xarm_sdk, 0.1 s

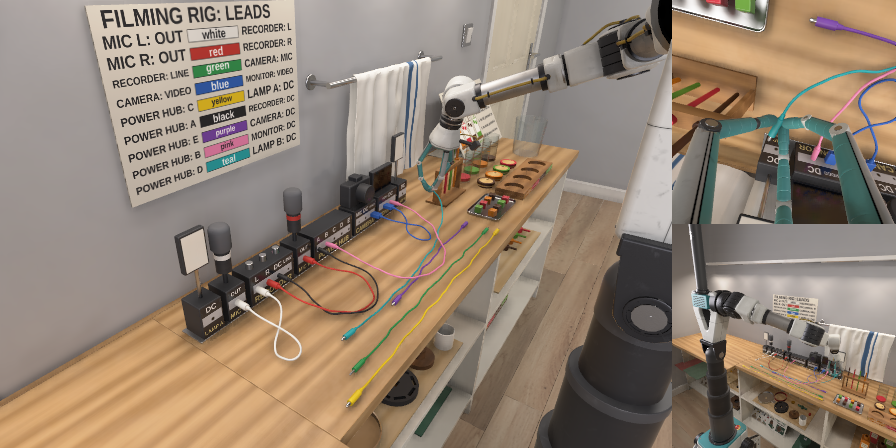R 546 -601 81, 23 -7 -97, 30 95 0, 4, tips 0 -17 198, 4 1 199, -4 2 199. Base. Camera 48 555 600, 52 -72 -46, -81 -59 0
arm.set_servo_cartesian([546.5, -600.9, 80.8, -180.0, 13.7, 162.7])
arm.set_gripper_position(19)
arm.move_thumb(0.0, -16.9, 198.2)
arm.move_index(4.0, 1.2, 198.9)
arm.move_middle(-3.7, 1.6, 198.8)
base.move(0.0, 0.0, 0.0)

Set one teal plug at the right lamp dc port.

arm.set_servo_cartesian([566.1, -597.4, 60.1, -180.1, 16.2, 174.8])
arm.set_gripper_position(70)
arm.move_thumb(0.0, -3.5, 194.1)
arm.move_index(-16.2, -9.5, 189.1)
arm.move_middle(16.5, -8.9, 189.1)
base.move(-0.2, 0.1, 0.0)
